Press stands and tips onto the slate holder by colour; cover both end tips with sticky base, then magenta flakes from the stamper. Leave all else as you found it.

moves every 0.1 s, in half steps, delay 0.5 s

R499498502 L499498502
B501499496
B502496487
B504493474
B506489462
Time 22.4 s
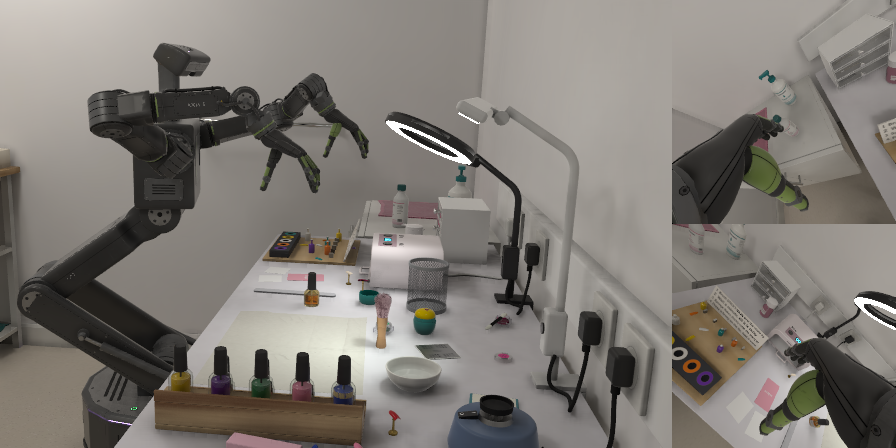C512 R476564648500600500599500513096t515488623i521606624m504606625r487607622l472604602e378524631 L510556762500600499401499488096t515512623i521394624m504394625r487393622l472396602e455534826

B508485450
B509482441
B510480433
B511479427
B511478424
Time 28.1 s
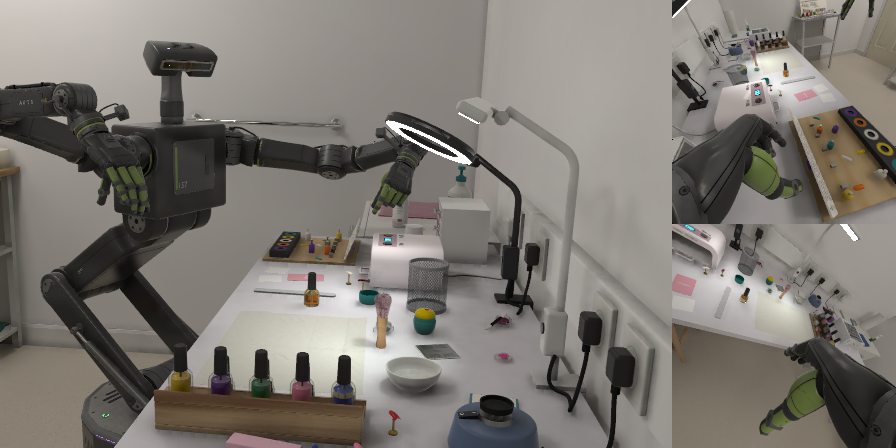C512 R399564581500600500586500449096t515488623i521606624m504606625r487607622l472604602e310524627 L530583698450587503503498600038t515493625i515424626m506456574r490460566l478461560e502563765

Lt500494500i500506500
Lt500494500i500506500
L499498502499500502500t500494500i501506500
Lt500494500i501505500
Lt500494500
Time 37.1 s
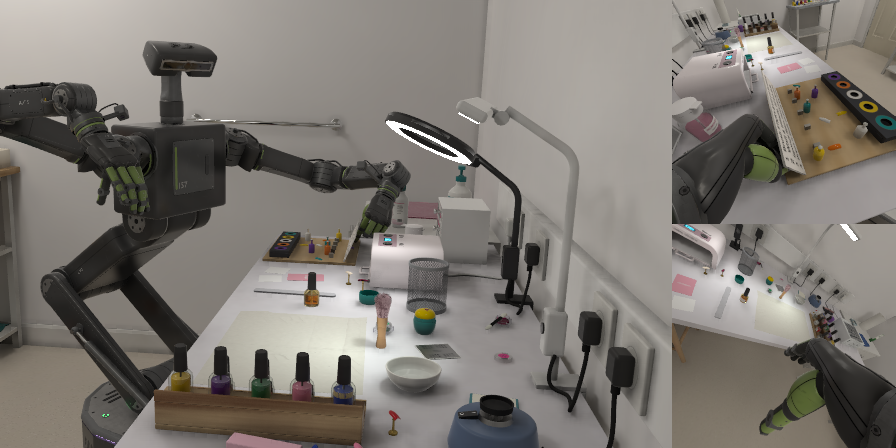C512 R398564581500600500586500449096t515488623i521606624m504606625r487607622l472604602e310524627 L520608713452588504504497600000t515460624i517449626m506456573r490460565l478461559e496578789

hold
L503488484
L506480465499500502500i500502499
L503484448496502507500
L499496439496502513500
L495500433495502515500
L495500433494502513500
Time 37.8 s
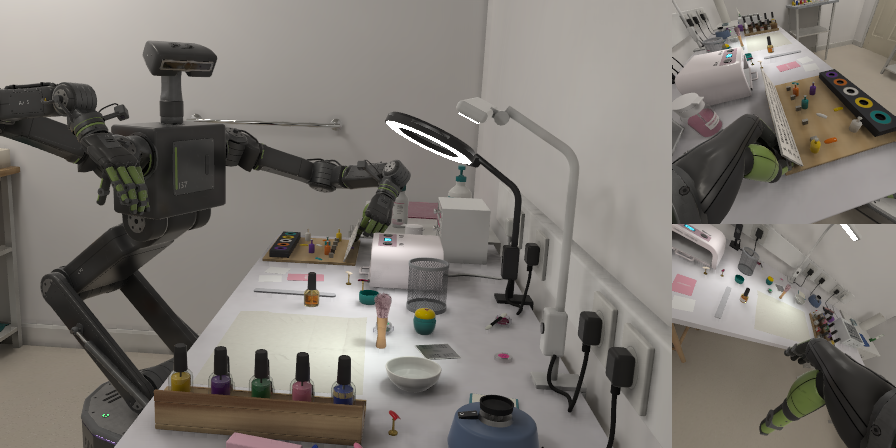C512 R398564581500600500586500449096t515488623i521606624m504606625r487607622l472604602e310524627 L520608716452587504504497600000t515460624i517448626m506456573r490460565l478461559e495578790

L494502435494502513500
L495502437494502513500
L492506456496502509500
L490508475497502505500
L493506492t500497500i500503499
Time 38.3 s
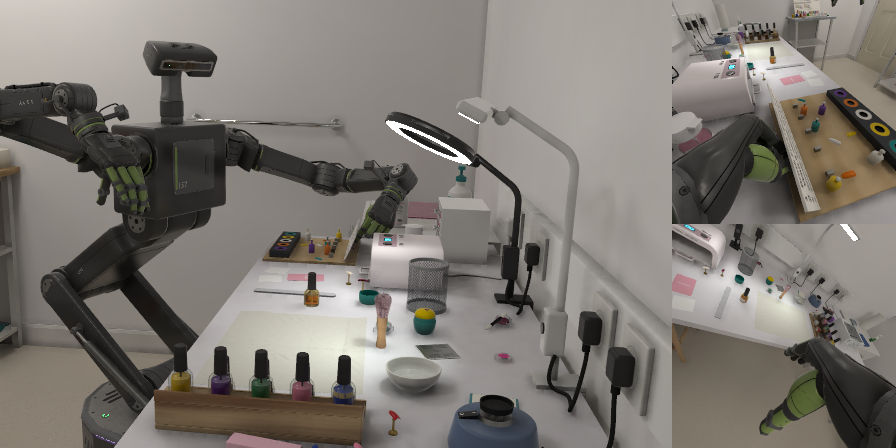C512 R398564581500600500586500449096t515488623i521606624m504606625r487607622l472604602e310524627 L520606702445583503505500600000t515460624i517448626m506456573r490460565l478461559e498578777

hold
hold
L499498502
hold
L496502503
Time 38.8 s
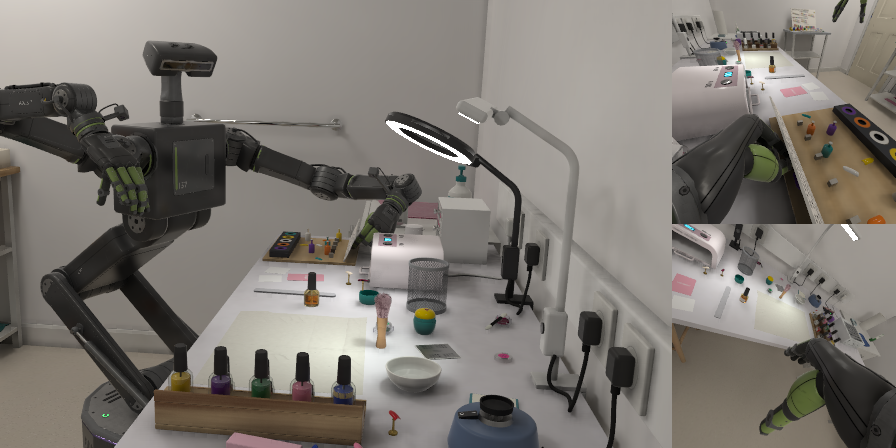C512 R398564580500600500586500449096t515488623i521606624m504606625r487607622l472604602e310524627 L518607688437578501507504600000t515460624i517448626m506456573r490460565l478461559e498579762

L496506503
hold
hold
L500500509504500500500
L500500518509500500500
L500500522507500499500
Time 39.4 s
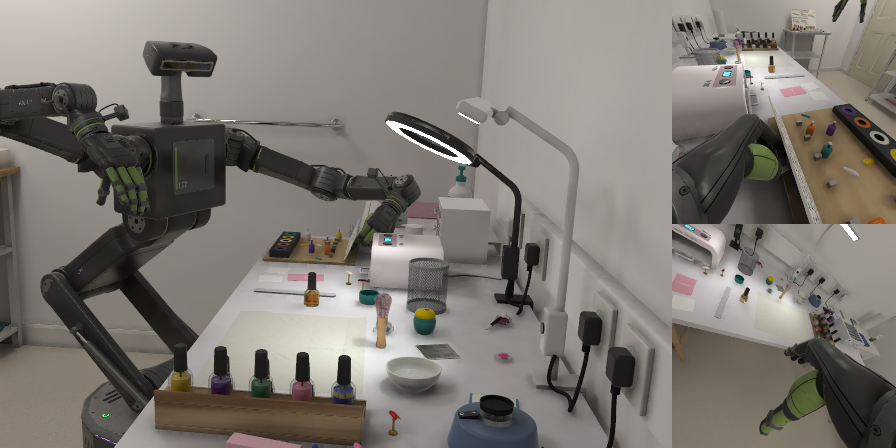C512 R398564580500600500586500449096t515488623i521606624m504606625r487607622l472604602e310524627 L517608688437578501507504600000t515460625i517448626m506456573r490460565l478461559e498579763

L501500525
L501500525t500499499
L503500526
L503500526
L501498525e502496523
L501498525
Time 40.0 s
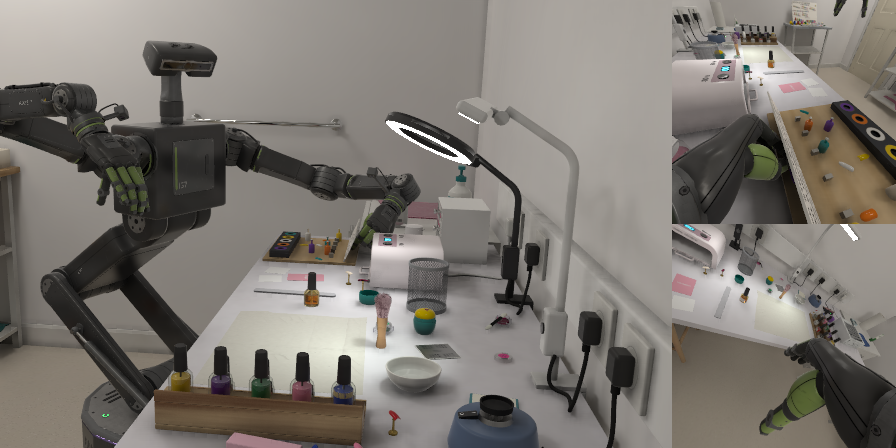C512 R398564580500600500586500449096t515488623i521606624m504606625r487607622l472604602e310524627 L517608691437578504507500600000t515459625i517448626m506456573r490460565l478461559e498579764

L501498525
L501500525
L502500523
L503500526t500497500
L501498525
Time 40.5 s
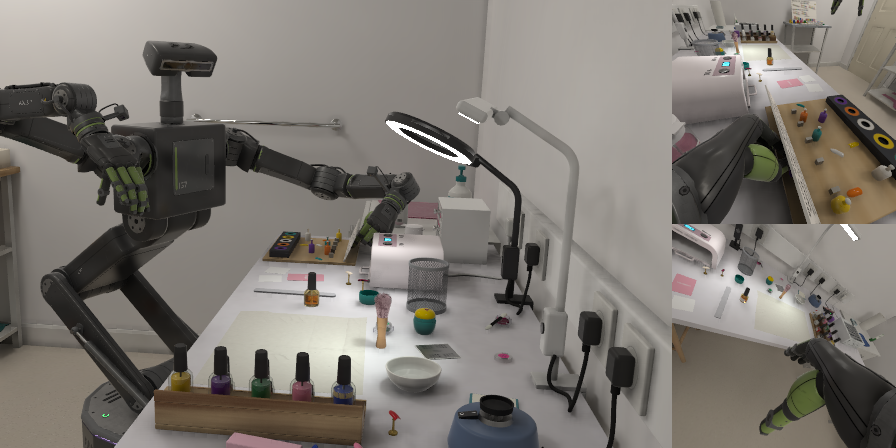C512 R398564581500600500586500449096t515488623i521606624m504606625r487607622l472604602e310524627 L518608696437578504507500600000t515459624i517448626m506456573r490460565l478461559e498579770

L501498525t500498500
L503500526
L503500526
L501500525
L501500525
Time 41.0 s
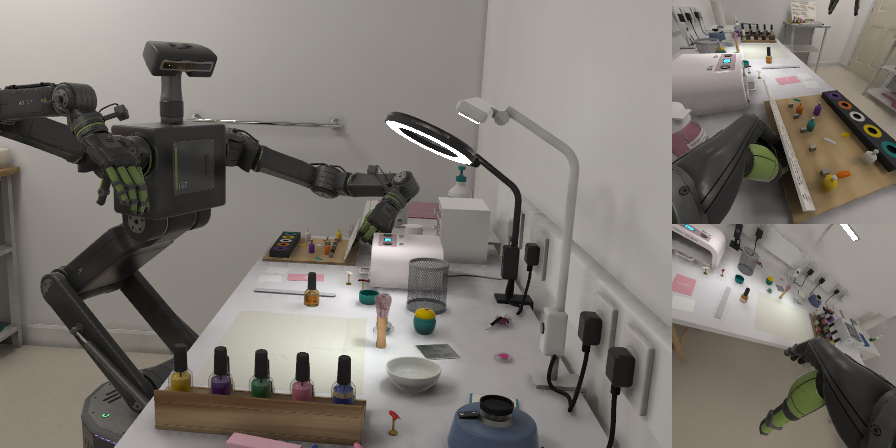C512 R398564581500600500586500449096t515488623i521606624m504606625r487607622l472604602e310524627 L518608703437578504507500600000t515459624i517448626m506456573r490460565l478461559e498579775

L502500523
hold
L501500507
hold
hold
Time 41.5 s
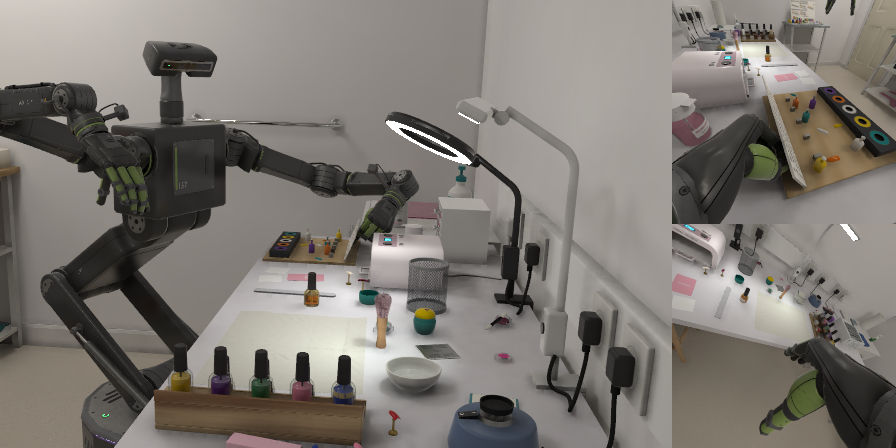C512 R398564581500600500586500449096t515488623i521606624m504606625r487607622l472604602e310524627 L519608709437578504507500600000t515459625i517448626m506456573r490460565l478461559e497580780

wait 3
L513486500t501491497i502511497m500500499r500500499l501499499
L526470497t502478491i504523490m500500497r500499498l501499498
L531448491500500500500t504467483i507534481m500500497r500500497l501500497
L528436487t506462478i508538476m500500497r500500497l500500498
L525432485t507461476i508539474m500500497r500500497l500500498
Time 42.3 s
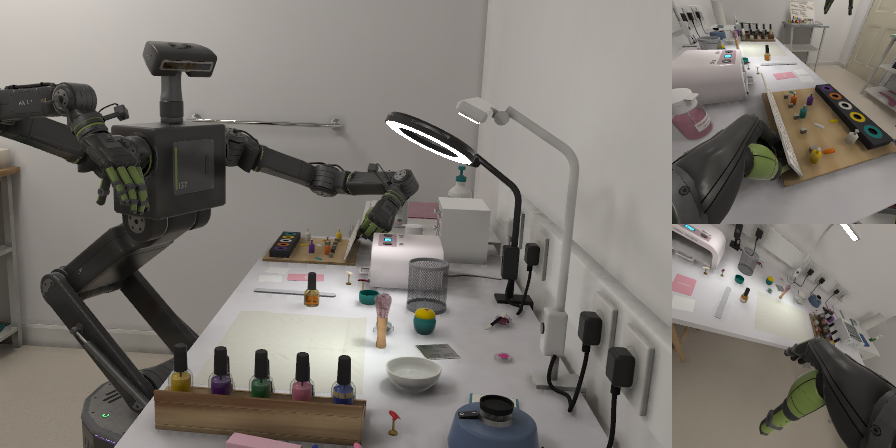C512 R398564581500600500586500449096t515488623i521606624m504606625r487607622l472604602e310524627 L519608712437578504507500600000t515459625i517447626m506456573r490460565l478461559e497580782

L518438486503498499500t508463478i508537476m500500497r500500497l500499498
L508458488511494492500t509466481i507534478m500500497l501499498
L500478491520488483500t507502502i499494503r500499499l500499499
L496486494526484479500t507499501i499496502m500500497r500499497l500499498e502478523
L496486494528482480500t506504503i499491505
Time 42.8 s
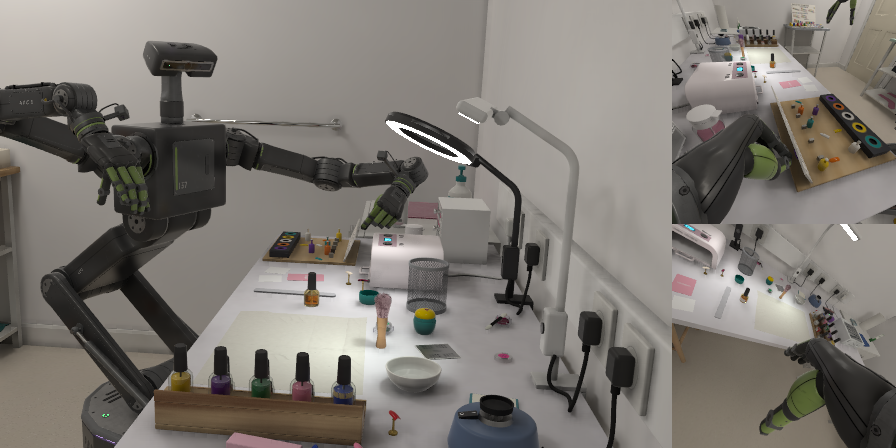C512 R399564581500600500586500449096t515488623i521606624m504606625r487607622l472604602e310524627 L526597710437578504507500600000t511457624i517451625m506456569r490460561l479460556e500574775

L496488494526484479500t507494498i501503498l500499498
L495490493526484479500t506510505i499487505m500500497r500499497l500499498
L493490492526484479500t505511505i499487504m500501499r499499500l501500500
L493488492528484480500t506507504i500490503m500502502r500500503l501501503
L494490490528484480500t506504503m500502504
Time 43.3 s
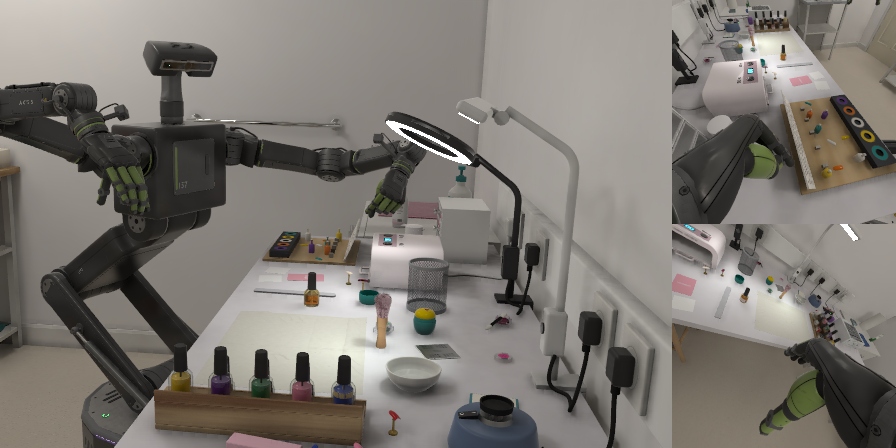C512 R399564581500600500586500449096t515488623i521606624m504606625r487607622l472604602e310524627 L527589708445583510499487599000t508448619i519463620m506455567r490459559l478459553e501566774

L492490489526482479500r500500503
L492490489526484479500t505504502i501493503l500501501
L493490492528484480500
L493490492528484480500t504504501
L495490493523486480500
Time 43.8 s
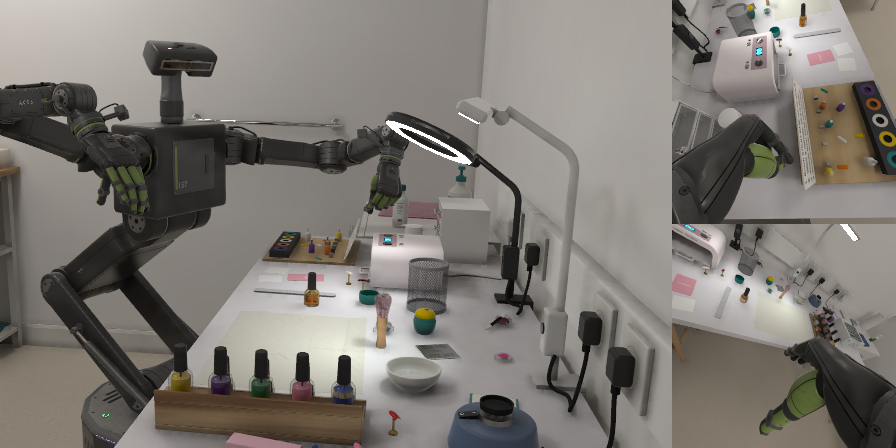C512 R398564581500600500586500449096t515488623i521606624m504606625r487607622l472604602e310524627 L526587706458588524479465591000t508452622i519458621m506455564r490458557l479459552e502561774

L496494494515490487500i501494503
Lt503505502m500500501e500488491
L501500503
Li501495502
Lt502504501
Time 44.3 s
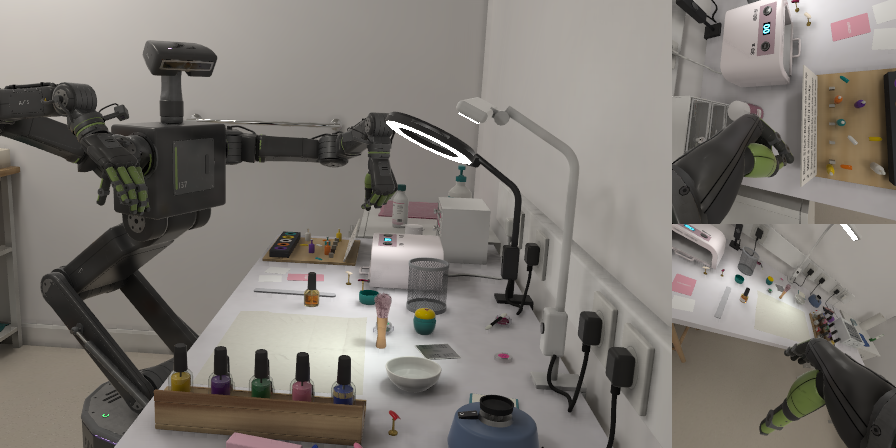C512 R398564581500600500586500449096t515488623i521606624m504606625r487607622l472604602e310524627 L524584703471586542456449574000t509451622i520458621m506456567r490458560l478460555e502555769

Li501495502
Lt500505502i502495502m500500502r500500501
Lt498517505i500480506m500502512r500502504l501500501
Lt497534504i502462506m499492535r500502527l503506511
Lt501547500i504451501m498464552r497479554l501496539
Lt503540497i502463498m498443544r496444556l496464552
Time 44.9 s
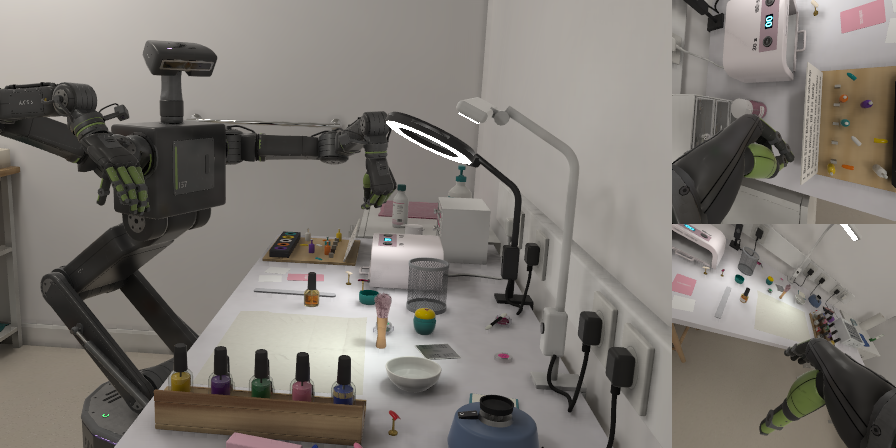C512 R398564581500600500586500449096t515488623i521606624m504606625r487607622l472604602e310524627 L524584703473585545452447570000t509452622i521456622m506456567r490458560l478460555e502552766

Lt506530495i500477496r496438535l492433536
Li498488497r500457509l493439510
Lt503508498m500486499r501481499l496470495
Lt502502500i499496499m500491500r501490498l499490495
Lt501483502i499511501m500511500r500509499l500508504
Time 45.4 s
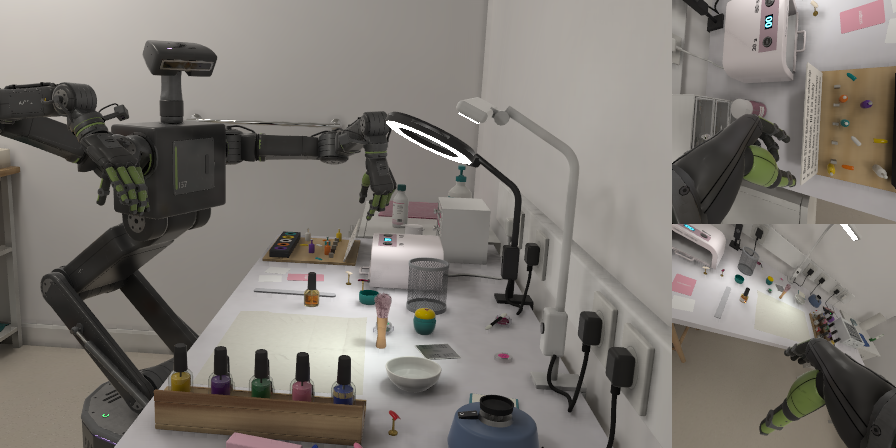C512 R398564581500600500586500449096t515488623i521606624m504606625r487607622l472604602e310524627 L524584703473585545452447570033t507483627i523419629m505450603r490461588l480466569e502552766

Lm500512500r500510499l500505503
Lt501485501i499512500r500511500l500506503
Lt501489500i499510500m500512500r500511500l500511503
Lt501488500i499512500m500512500r500512500l500511502
Lt501487500i499513500m500512500r500511500l500512501
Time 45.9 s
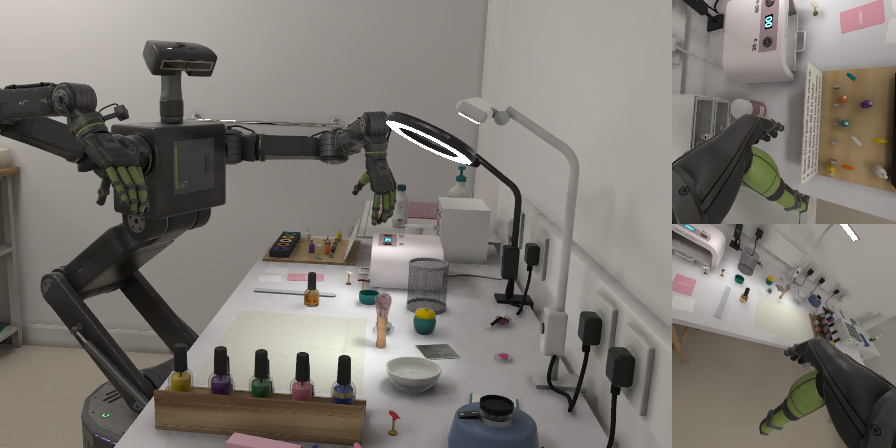C512 R398564581500600500586500449096t515488623i521606624m504606625r487607622l472604602e310524627 L524584703473585545452447570096t514513623i523394624m504395625r487395622l473399604e502552766

Lt500489500i500511500m500512500r500512500l500507499
Lt500497500i500510500m500505500r500505500l500507499
Lt500498500i500505500m500505500r500505500l500504500
Lt500502500i500501500m500501500r500503500l500504500
Lt500492499i500503499m500504499
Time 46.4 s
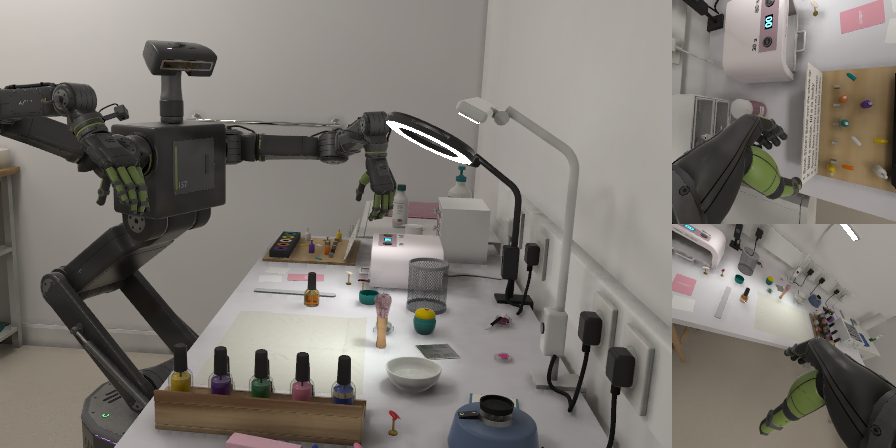C512 R398564581500600500586500449096t515488623i521606624m504606625r487607622l472604602e310524627 L524584703473585545452447570056t515488625i521415626m504418626r487416622l473416610e502552766

Lt500498500i500502500m500501500r500502500l500501500
Lt501491498i500506499m500503499
Lt500501500i500500501m500499500
Li500499500
hold
hold
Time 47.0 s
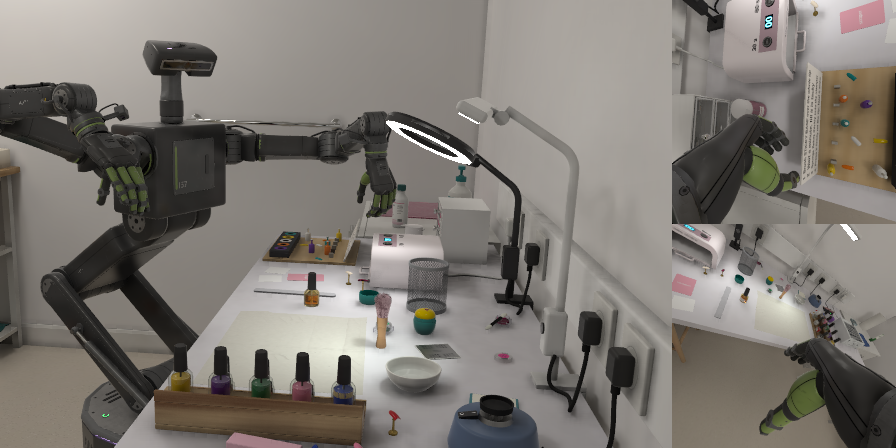C512 R398564581500600500586500449096t515488623i521606624m504606625r487607622l472604602e310524627 L524584703473585545452447570041t515482625i521425625m504426626r487425622l473424609e502552766

hold
L491518505501502498500
L482538505
L478548505501502498500
L478548505
L478550505
L478548505
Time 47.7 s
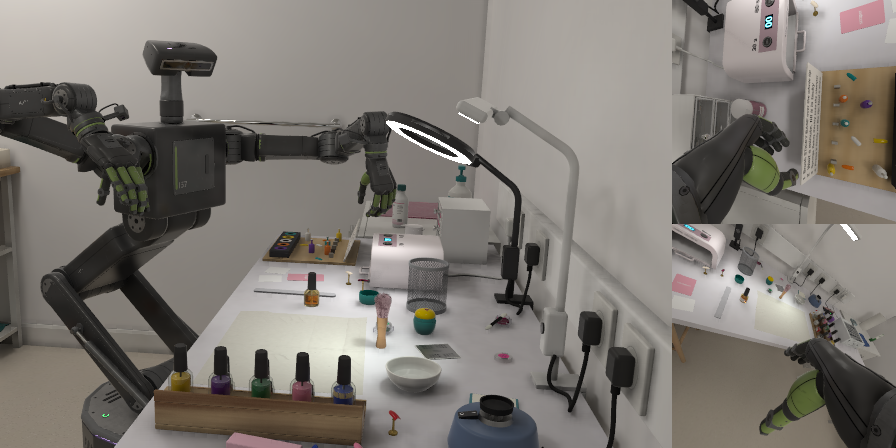C512 R398564581500600500586500449096t515488623i521606624m504606625r487607622l472604602e310524627 L524584703473585545452447570036t515478624i521427625m504427625r487427622l473425609e502552766

L480544504
L485536504
L492520503
hold
L499500502
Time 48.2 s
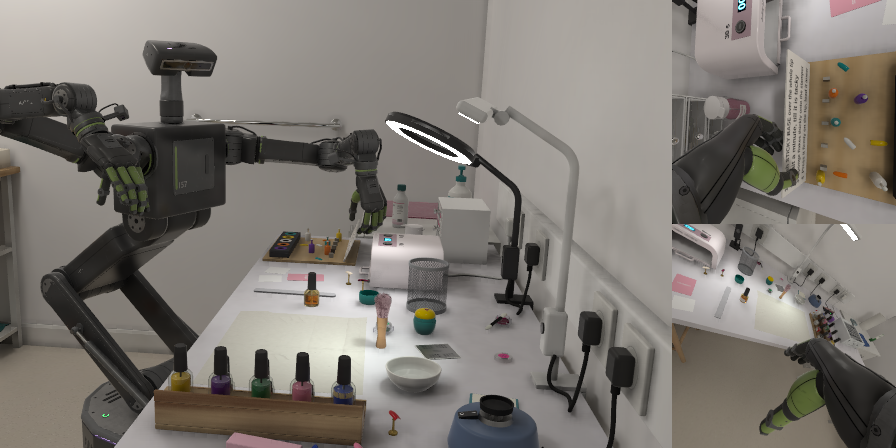C512 R398564581500600500586500449096t515488623i521606624m504606625r487607622l472604602e310524627 L519596704475585547452447570036t515478624i521427625m504427625r487427622l473425609e502559770

hold
hold
hold
L501500503
L499502502
L496504503
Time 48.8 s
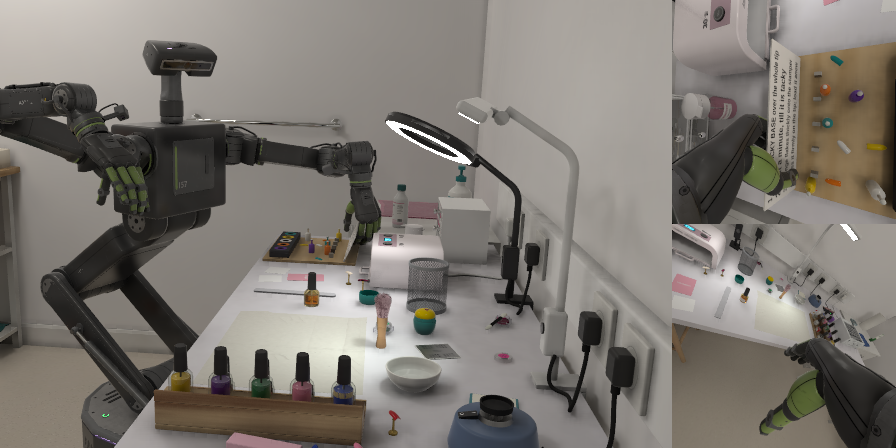C512 R398564581500600500586500449096t515488623i521606624m504606625r487607622l472604602e310524627 L515604704474585546452447570036t515478624i521427625m504427625r487427622l473425609e502563772

L496504503
hold
hold
L499500502
hold
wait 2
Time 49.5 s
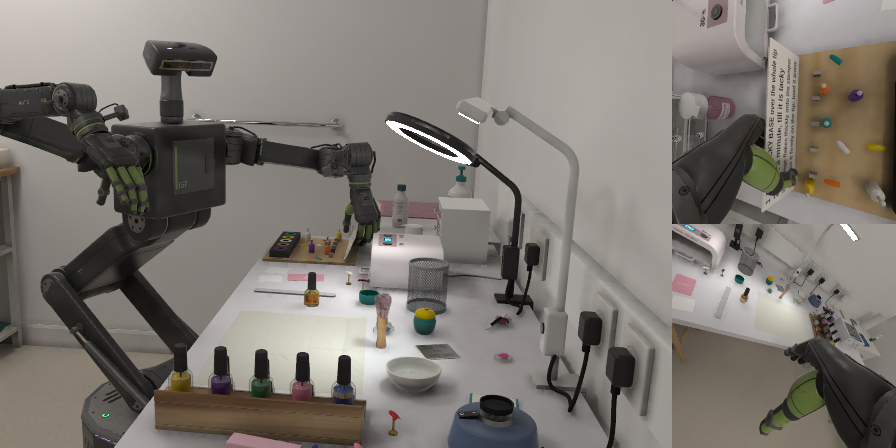C512 R398564581500600500586500449096t515488623i521606624m504606625r487607622l472604602e310524627 L515605704474585546452447570036t515478624i521427625m504427625r487427622l473425609e502564773

L500500509
L500498518
L502498523
L503498521
L501498521
L501498521i500501500
L501498521i500501501
L501498521
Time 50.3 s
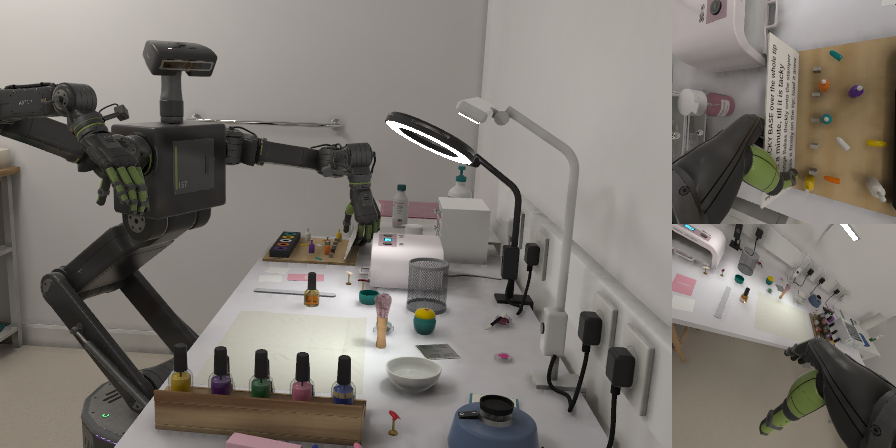C512 R398564580500600500586500449096t515488623i521606624m504606625r487607622l472604602e310524627 L515605706474585546452447570036t515478624i521427625m504427625r487427622l473425609e501564774

L501498521e498494517
L501498521e498494517
L501498521e497496519
L501500521
L500498522i501501499
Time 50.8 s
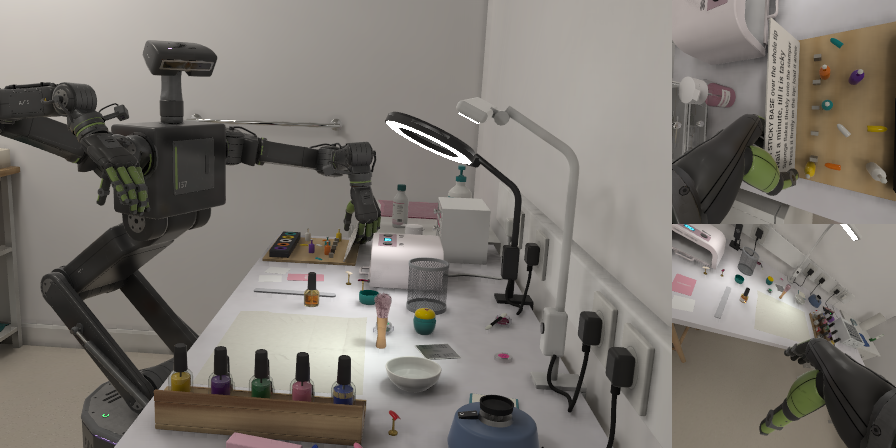C512 R398564581500600500586500449096t515488623i521606624m504606625r487607622l472604602e310524627 L516605711474585546452447570036t515478624i521427626m504427625r487427622l473425609e501564779

L501498521
L503500521
L501500521
Li500499500
L500498504
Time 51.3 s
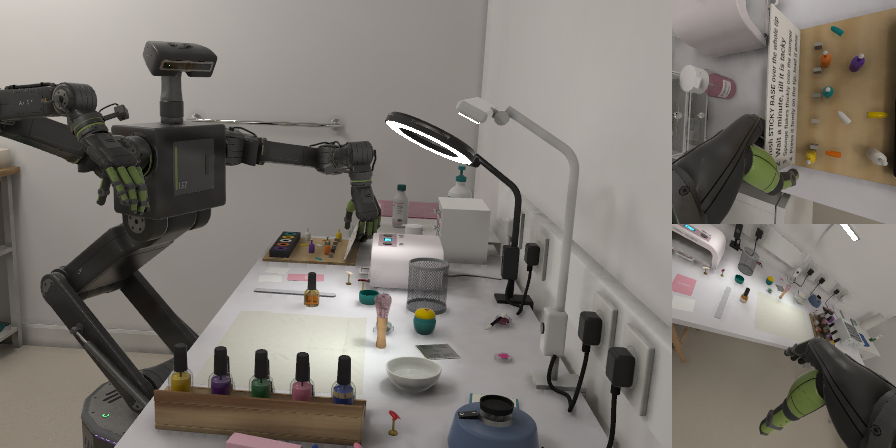C512 R398564581500600500586500449096t515488623i521606624m504606625r487607622l472604602e310524627 L516605716474585546452447570036t515478624i521428626m504427625r487427622l473425609e500563784

Li499499500
hold
hold
hold
hold
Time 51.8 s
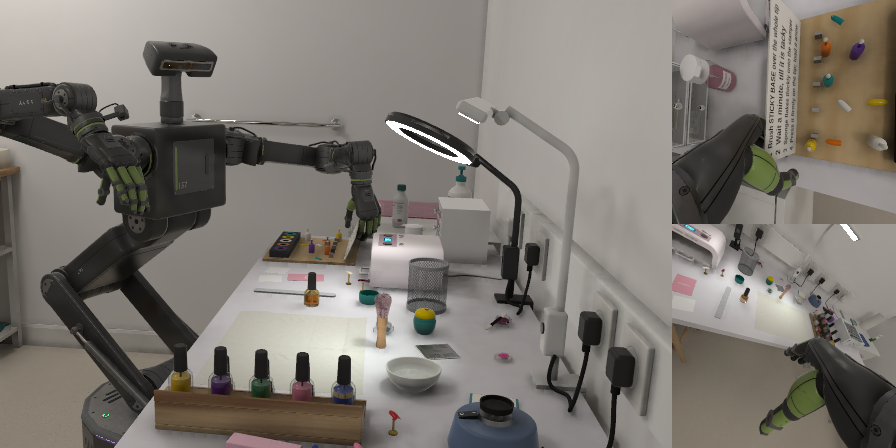C512 R398564581500600500586500449096t515488623i521606624m504606625r487607622l472604602e310524627 L517605720474585546452447570036t515478624i522428625m504427625r487427622l473425609e499563788

hold
L500498504
hold
L504494500i500501500
L510488494
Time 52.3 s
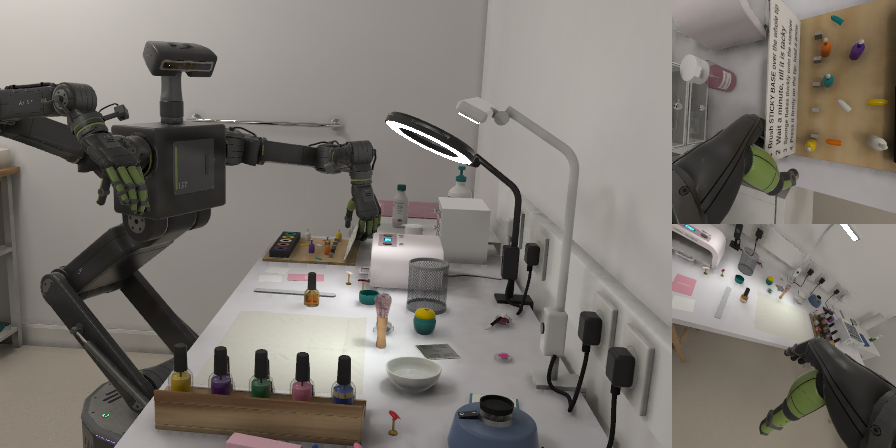C512 R398564581500600500586500449096t515488623i521606624m504606625r487607622l472604602e310524627 L517605720474585546452447570036t515478624i521427625m504427625r487427622l473425609e499563788

L517468493
L521448497
L525432499
L523432498
L514442498495496496500
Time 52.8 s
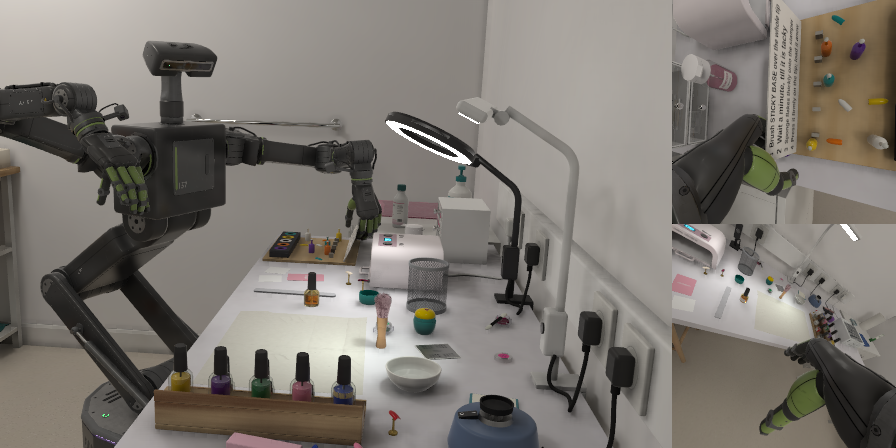C512 R398564581500600500586500449096t515488623i521606624m504606625r487607622l472604602e310524627 L517604720474585546452447570036t515478624i521428625m504427625r487427622l473425609e499563788

L504458497489494490500i500499500
L496472500482490487500
L493478501476486481500
L490482502472484480500
L487484498472484480500e484498552
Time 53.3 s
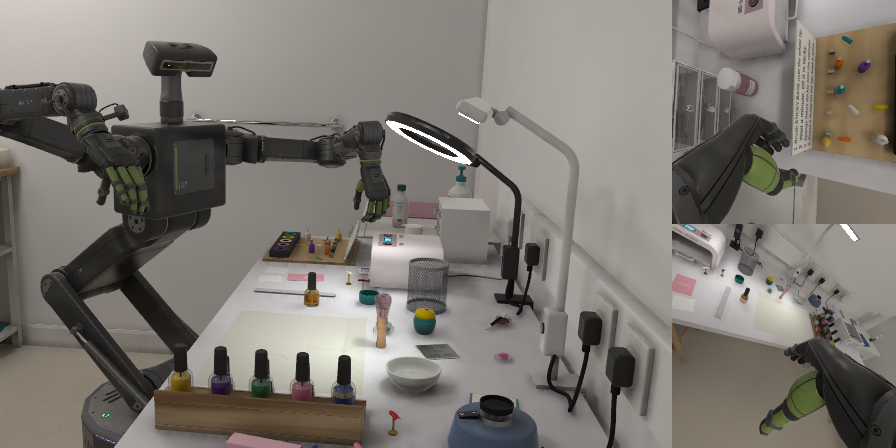C512 R398564581500600500586500449096t515488623i521606624m504606625r487607622l472604602e310524627 L523590719474585546452448570036t515478624i521428625m504427625r487427622l473425609e501557783

L486484497474484481500e483500548
L486484497472484480500e481502548
L483486498472484480500e480506546
L485484499476486481500e482504536
L491492500485492490500
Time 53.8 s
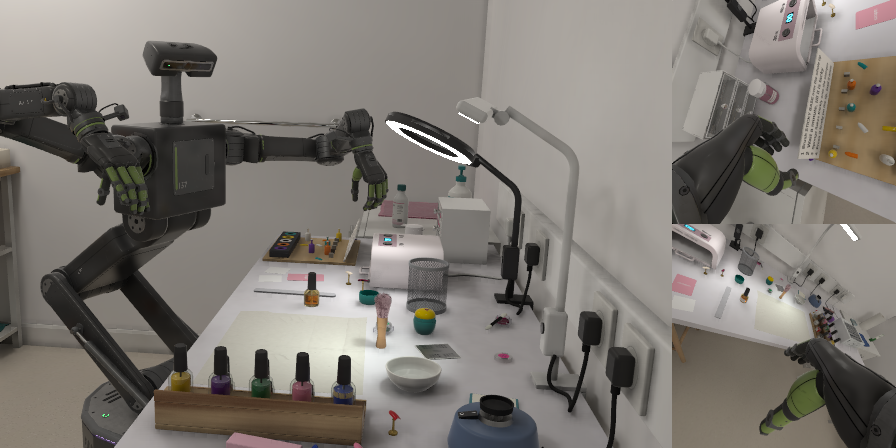C512 R398564581500600500586500449096t515488623i521606624m504606625r487607622l472604602e310524627 L521583717484595525437470572036t515478624i521427625m504427625r487427622l473425609e499557791

hold
hold
L502500501500500500500
L500500500
hold
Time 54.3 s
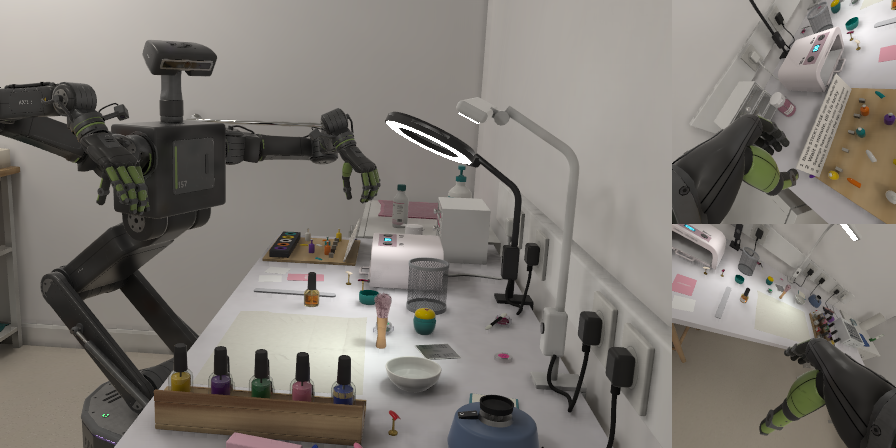C512 R398564581500600500586500449096t515488623i521606624m504606625r487607622l472604602e310524627 L518580716500600501425499566036t515478624i521427625m504427625r487427622l473425609e494557803

hold
hold
hold
hold
L502500501
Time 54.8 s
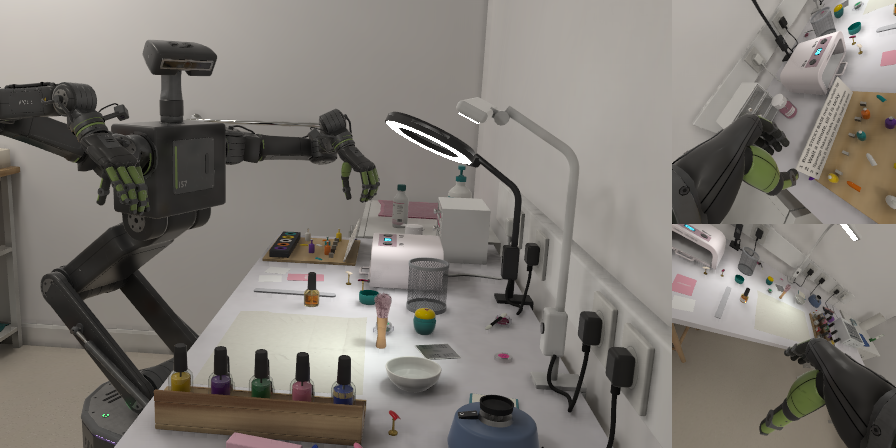C512 R398564581500600500586500449096t515488623i521606624m504606625r487607622l472604602e310524627 L518580716500600500424500566036t515478624i521427625m504427625r487427622l473425609e494557805

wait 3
B500498502
B499490508
B498479517
B497468526
B496458534
B496450540
B496444546
B496440550
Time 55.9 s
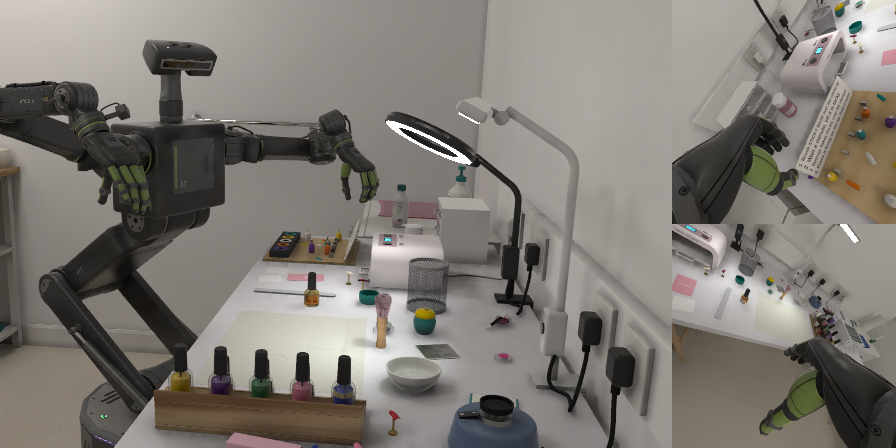C512 R400563580500600500587500451096t515488623i521606624m504606625r487607622l472604602e310523625 L517580716500600499424500564036t515478624i521427625m504427625r487427622l473425609e492557804

B495437552
B495436552
B496437551
B496440549
B496446545
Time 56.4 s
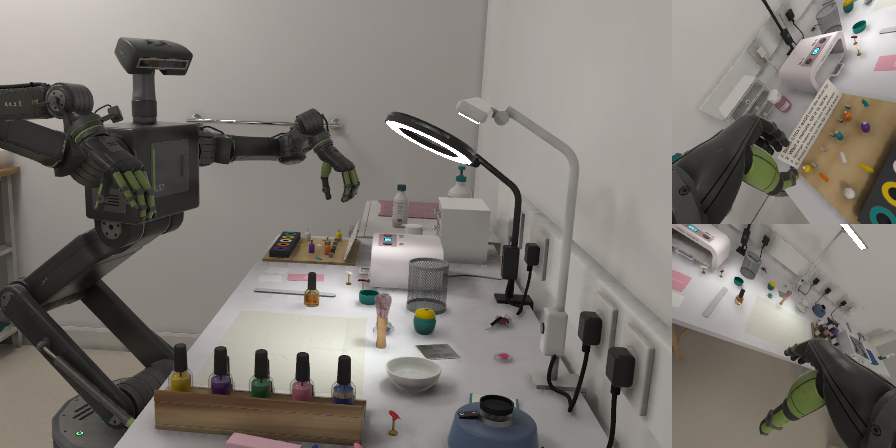C512 R406564561500600500593500463096t515488623i521606624m504606625r487607622l472604602e311524597 L503580713500600500415500553036t515478624i521427625m504427625r487427622l473425609e468557798

B497453538
B497462531
B497471524
B498482515
B499493506
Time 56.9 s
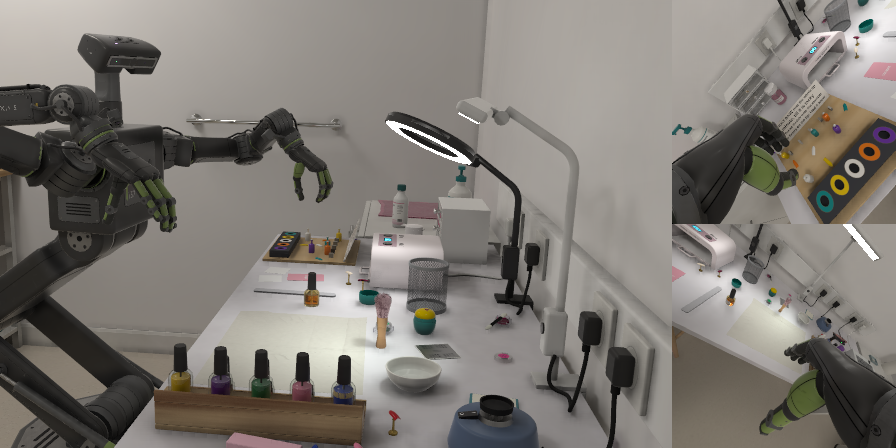C512 R419564539500600500598500482096t515488623i521606624m504606625r487607622l472604602e320523557 L485580707500600500407500536036t515478624i521427625m504427625r487427622l473425609e435557784

hold
hold
hold
hold
hold
